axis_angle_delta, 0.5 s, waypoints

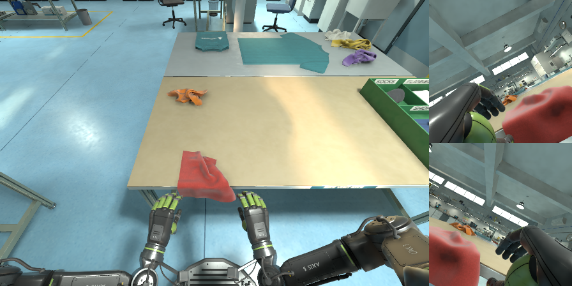R 339 -90 828, 79 24 -56, 58 0 82, 39, tips 15 20 124, 21 74 125, 4 74 125, -13 75 122, -27 77 109. L 332 123 828, 79 -24 -57, -58 1 -81, 39, tips 14 -20 124, 21 -74 125, 4 -74 125, -13 -75 122, -28 -77 109. Base. Head 0 50. Camera 98 0 1441, 64 0 -77, 0 -100 0

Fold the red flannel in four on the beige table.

right position: 0.3 0.4 0.4; rotation: -0.58 0.77 0.27 4.8; gripper: 5.0; thumb: 0.0 -0.7 0.0; index: 0.0 0.7 0.0; middle: 0.0 0.7 0.0; ring: 0.0 0.6 0.0; little: 0.0 0.6 0.0
left position: 0.4 0.2 0.4; rotation: 0.63 0.77 -0.11 4.4; gripper: 5.0; thumb: 0.0 0.7 0.0; index: 0.0 -0.7 0.0; middle: 0.0 -0.6 0.0; ring: 0.0 -0.6 0.0; little: 0.0 -0.6 0.0
base: 0.0 0.0 0.0
head: -0.7 0.2
